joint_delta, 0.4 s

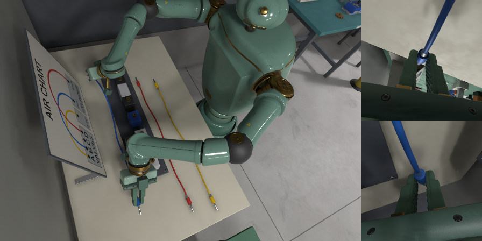R joints 108 11 -114 66 -144 108 -77, 665 -195 66, 31 -55 -77, 95 23 22, 14. L joints 110 32 -117 70 -145 102 -79, 658 375 65, 21 59 -78, -97 6 -22, 14. Torso joints 253. Base. Camera 718 513 875, -35 -40 -85, -90 40 18

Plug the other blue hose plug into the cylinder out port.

R553569534636502515692486 L541579546627480525655486 T501 B500500500
